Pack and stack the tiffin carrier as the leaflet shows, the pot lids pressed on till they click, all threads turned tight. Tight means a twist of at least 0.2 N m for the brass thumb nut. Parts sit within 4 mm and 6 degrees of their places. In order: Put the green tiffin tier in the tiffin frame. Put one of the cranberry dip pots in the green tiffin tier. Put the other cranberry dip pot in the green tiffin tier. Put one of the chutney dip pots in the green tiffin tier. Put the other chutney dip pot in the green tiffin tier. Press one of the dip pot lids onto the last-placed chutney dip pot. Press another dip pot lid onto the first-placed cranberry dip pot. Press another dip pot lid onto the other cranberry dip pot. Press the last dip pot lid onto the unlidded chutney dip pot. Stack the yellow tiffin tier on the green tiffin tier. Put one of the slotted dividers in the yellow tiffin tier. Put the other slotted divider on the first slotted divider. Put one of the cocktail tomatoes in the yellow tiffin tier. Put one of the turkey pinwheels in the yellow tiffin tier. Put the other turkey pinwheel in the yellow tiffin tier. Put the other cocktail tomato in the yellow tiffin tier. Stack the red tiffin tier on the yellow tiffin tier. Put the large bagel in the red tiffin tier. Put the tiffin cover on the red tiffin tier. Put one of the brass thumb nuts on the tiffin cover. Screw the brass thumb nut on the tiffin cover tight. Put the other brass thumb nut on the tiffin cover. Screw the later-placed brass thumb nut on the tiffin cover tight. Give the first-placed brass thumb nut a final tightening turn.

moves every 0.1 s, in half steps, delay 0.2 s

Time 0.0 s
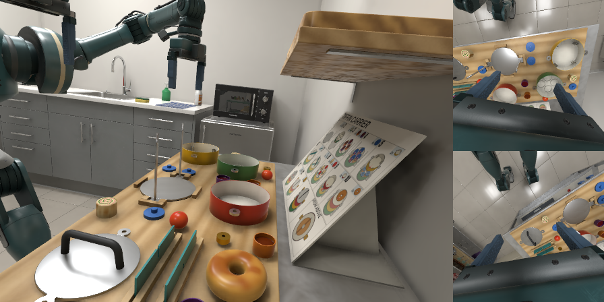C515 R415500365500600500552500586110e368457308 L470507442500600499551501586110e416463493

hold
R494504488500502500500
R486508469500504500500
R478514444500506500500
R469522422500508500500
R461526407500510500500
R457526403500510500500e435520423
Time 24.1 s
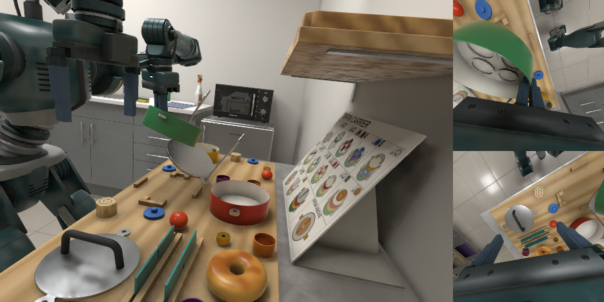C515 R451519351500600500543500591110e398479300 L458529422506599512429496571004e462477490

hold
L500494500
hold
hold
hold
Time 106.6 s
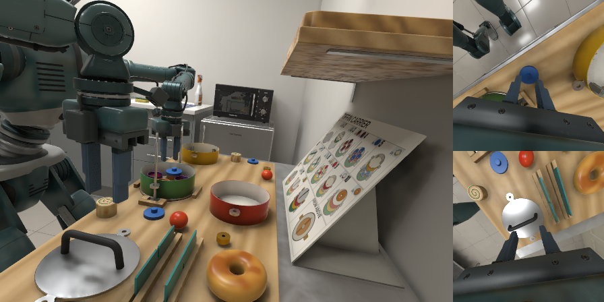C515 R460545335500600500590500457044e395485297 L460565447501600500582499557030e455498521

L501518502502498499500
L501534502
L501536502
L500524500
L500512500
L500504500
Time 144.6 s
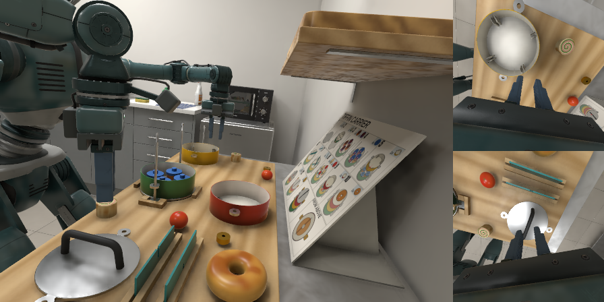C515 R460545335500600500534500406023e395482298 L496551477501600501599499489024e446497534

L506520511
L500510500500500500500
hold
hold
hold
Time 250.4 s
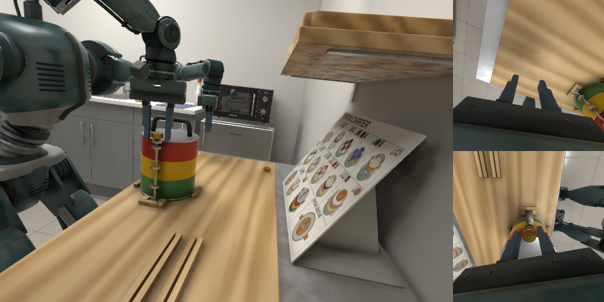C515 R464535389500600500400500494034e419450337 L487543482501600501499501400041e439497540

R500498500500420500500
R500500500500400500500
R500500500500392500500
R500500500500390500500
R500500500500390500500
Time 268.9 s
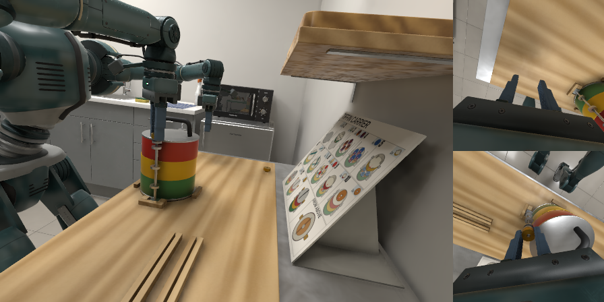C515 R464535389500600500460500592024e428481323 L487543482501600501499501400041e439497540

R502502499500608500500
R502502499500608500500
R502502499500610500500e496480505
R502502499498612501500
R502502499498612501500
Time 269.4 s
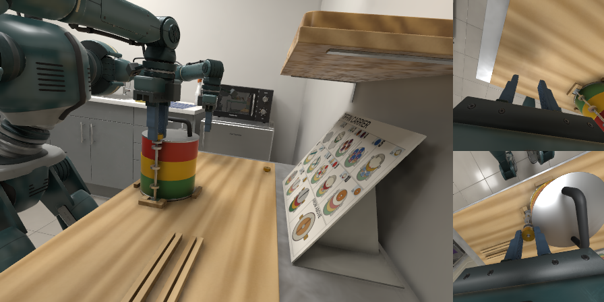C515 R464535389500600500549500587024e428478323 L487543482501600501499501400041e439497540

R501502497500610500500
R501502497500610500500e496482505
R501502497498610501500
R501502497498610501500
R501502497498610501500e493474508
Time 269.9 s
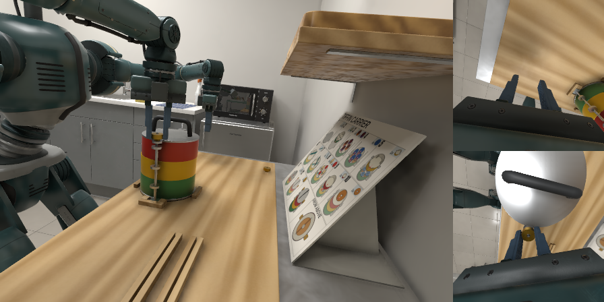C515 R464535389500600500600500508024e426473324 L487543482501600501499501400041e439497540

R501502497498610501500
R501502497498610501500
R501502497498612501500
R501500497498612501500
R501500497498610501500
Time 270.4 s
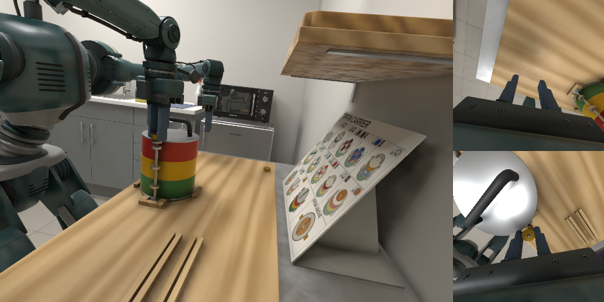C515 R464535389500600500563500422024e425468326 L487543482501600501499501400041e439497540

R499500498498610501500e491472514
R502500499498610501500
R502500499498610501500
R502500499498610501500
R502500499499610498500e490468516
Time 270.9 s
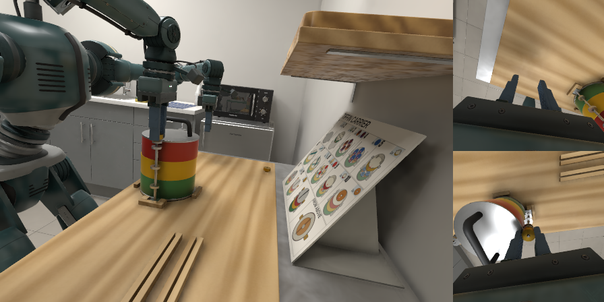C515 R464535389499600500471500404024e423462329 L487543482501600501499501400041e439497540

R502500499497610499500
R502500499498610501500
R502500499500608500500
R502500499500602500500
R502500499500590500500e489470526
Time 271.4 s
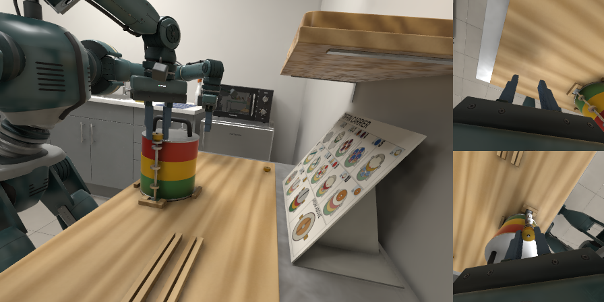C515 R464535389500600500404500471024e421455333 L487543482501600501499501400041e439497540

R502500499500564500500
R502500499498530501500
R502500499498508501500
hold
hold
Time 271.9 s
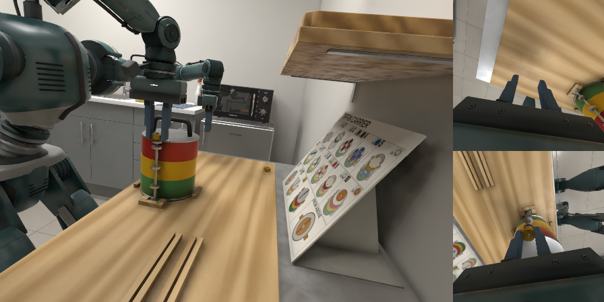C515 R464535389499600500402499517024e419450337 L487543482501600501499501400041e439497540

R502500499499500498510
hold
R502500499500498500500
hold
R500500500500490500500
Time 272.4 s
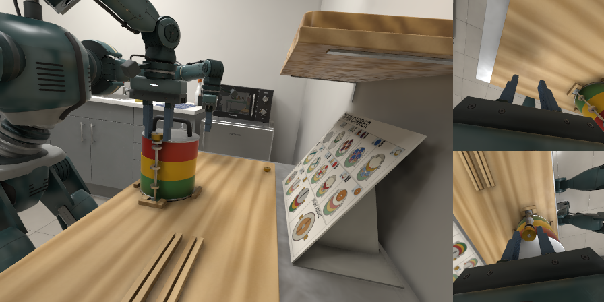C515 R464535388500600500402500518034e419450337 L487543482501600501499501400041e439497540

R500500500500476500500
R498500501500450500500
R498500501500420500500
R500500500500398500500
R500500500500392500500
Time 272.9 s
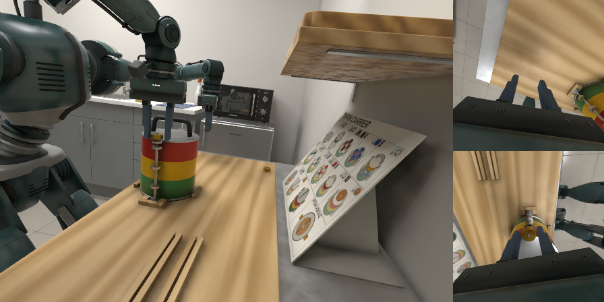C515 R464535389500600500401500483034e420453334 L487543482501600501499501400041e439497540

R500500500500392500500
R500502500500392500500
R500502500500392500500e509524486
R500500500500390500500
R500498500500392500500
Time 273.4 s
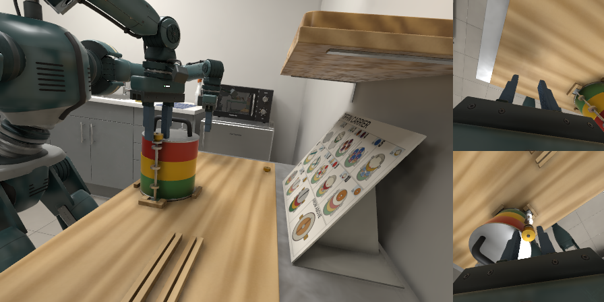C515 R464535388500600500458500409034e423461329 L487543482501600501499501400041e439497540

R500500500500392500500
R500502500500392500500
R498502501500392500500e506520495
R500500500500392500500
R500498500500390500500
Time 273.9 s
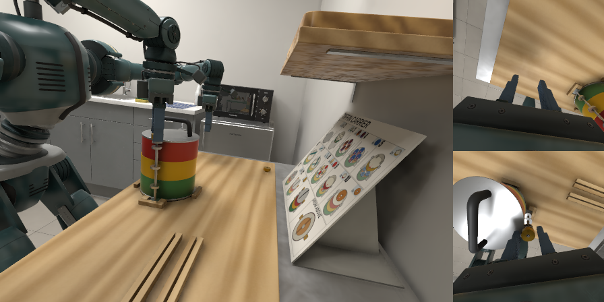C515 R464535388500600500551500414034e425467326 L487543482501600501499501400041e439497540

R500500500501398502500
R500502500501410502500e504514495
R500500500500436500500
hold
R500500500500492500500
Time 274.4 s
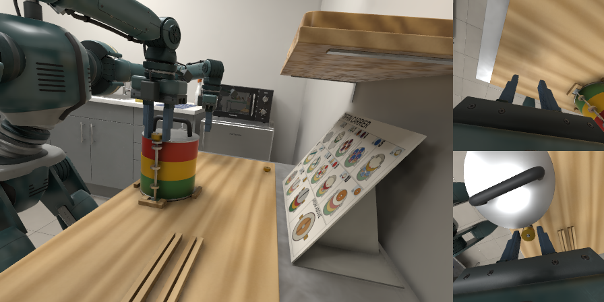C515 R464535388500600500598500480034e426471325 L487543482501600501499501400041e439497540

hold
R500500500500500500480
hold
hold
hold
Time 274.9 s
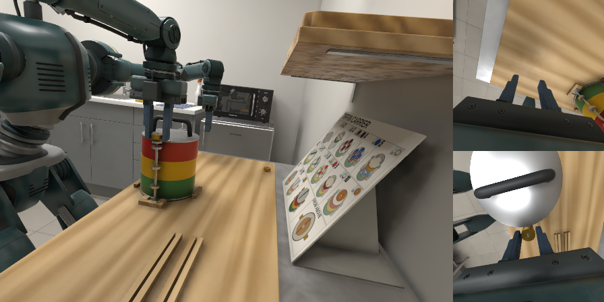C515 R464535388500600500599500483025e426472325 L487543482501600501499501400041e439497540

R500500500500510500500
R500500500500524500500
R500500500500550500500
R500500500500578500500
R500500500500596500500
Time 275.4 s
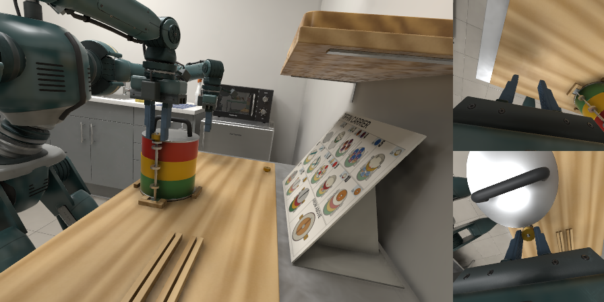C515 R464535388500600500594500466024e426471325 L487543482501600501499501400041e439497540

R500500500500602500500e494476510
R502500499500602500500
R502500499500604500500
R502500499498604501500
R502500499498604501500
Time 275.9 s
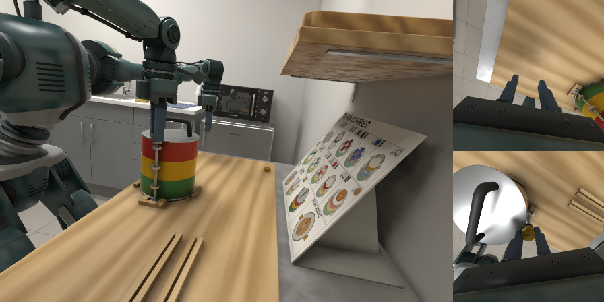C515 R464535389500600500532500405024e424466327 L487543482501600501499501400041e439497540

R502500499500604500500e491472514
R502500499499604498500
R502500499497604499500
R502500499497602499500
R502500499497596499500
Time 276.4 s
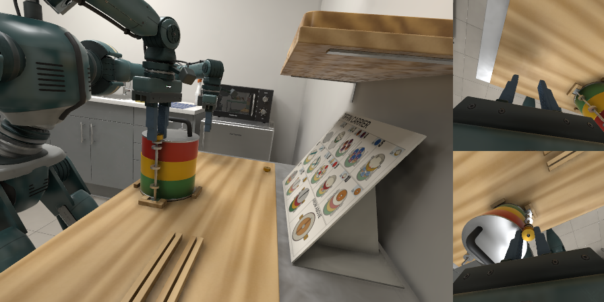C515 R464535389499600500444500417024e422460330 L487543482501600501499501400041e439497540

R501500497500586500500
R501500497500560500500
R501500497498530501500
hold
hold
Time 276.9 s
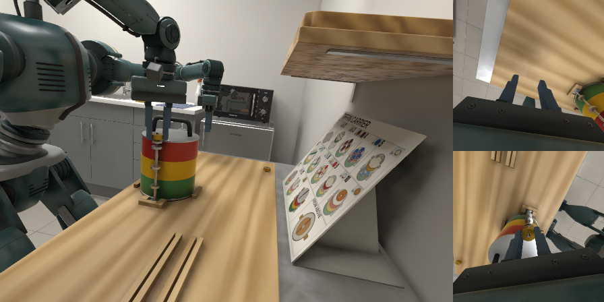C515 R464535389500600500406500466024e421456332 L487543482501600501499501400041e439497540

R501500497500498500510 L518506495499496498496
R501496497 L540512491500494496500
R500480500 L564520485501490493500
R501460497e487482505 L580526481502486490500
R499448480498498501500 L593530479503484487500
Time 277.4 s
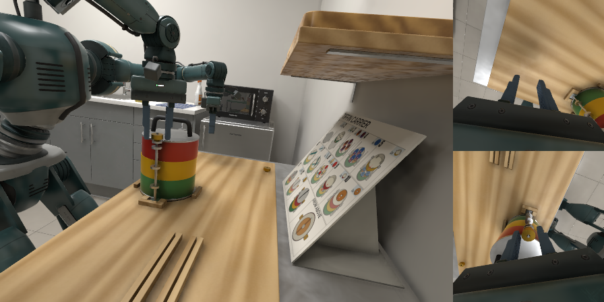C515 R464533388500600501406500466034e420455332 L494546480503600501503501400037e443498537

R498450456498496501500 L598530476503484487500e546504445
R494474427500492500500 L600530475502484486500e544504441
R493502404500490500500 L600532475502484486500e544508437
R492518394500490500500 L600532475504484487500
R493518391500490500500 L601530477504484487500
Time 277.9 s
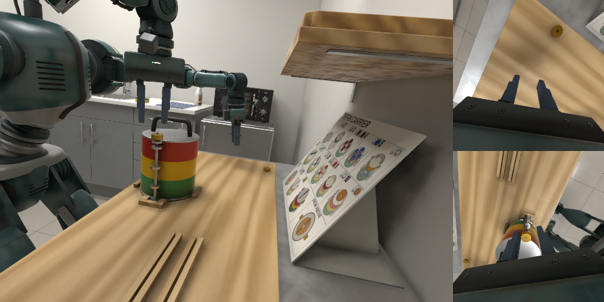C515 R463525375500600500408500462034e411454323 L519553474513599503518501402037e455500522

R491518392500490500500e454552429 L596530477502484486500
R491518392498490501500e455554435 L591528480502484486500
R493518395498490501500e457556443 L570528484502488490500
R493518400498492501500e456556450 L548526489501492493500
R494520420500494500500 L525522496
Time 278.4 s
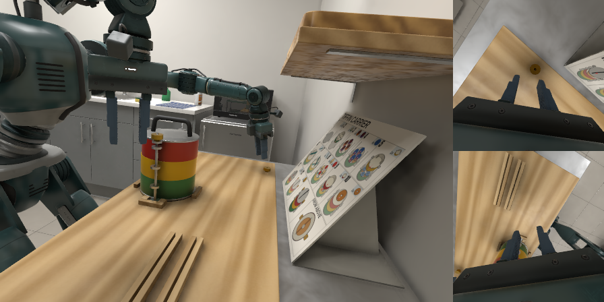C515 R461530347500600500412500453034e399467305 L542561468522597508531501405037e464504501

R496520444499496498500 L511514499
R499518471 L503508501
R500516491498498501500
hold
hold
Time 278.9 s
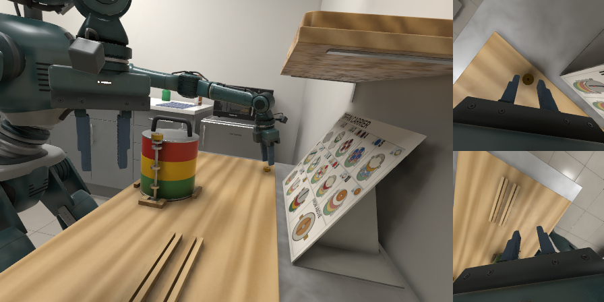C515 R460535334500600500413500450034e394474300 L545564468523597508532500405037e465506497

hold
hold
hold
L500518500500498500500
L502534499
L502538499502498499500
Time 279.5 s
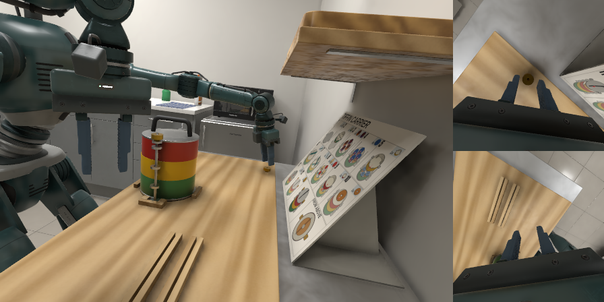C515 R460535334499600500413499450034e394474300 L545565468524597508533500406037e465506496

L500526500
L498514501
hold
hold
L500500500500500500463
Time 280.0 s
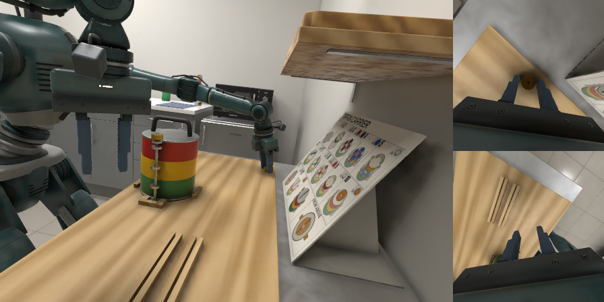C515 R460535334499600500413499450034e394474300 L545571468524597509534501406037e465509495

hold
hold
hold
hold
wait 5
L499478498
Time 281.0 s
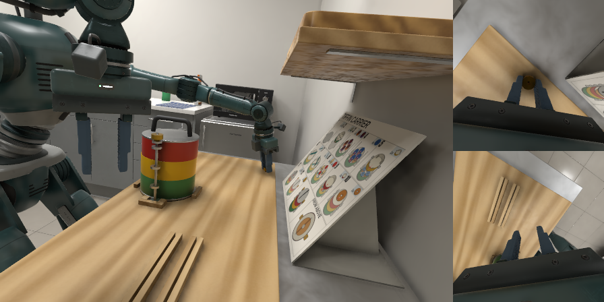C515 R460535334499600500413499450034e394474300 L545571467524597509534501406025e465509495

L493456495500498500500
L474442484498486501500
L450444474498474501500e498464530
L434448464500466500500
R500500500 L427452459501462502500
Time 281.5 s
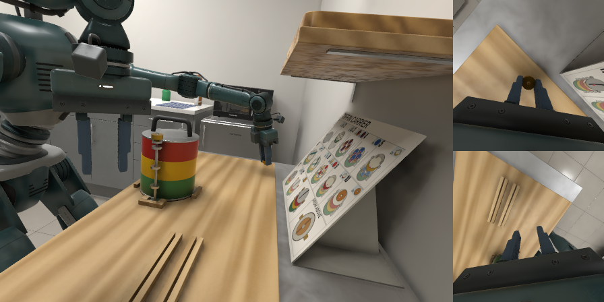C515 R460535334499600500413499450034e394474300 L540561465523597511542500409025e464504500

L423454456499460503500
L423452456498458501500
L422452457500460500500
L422452457501460502500
L421454455499460503500
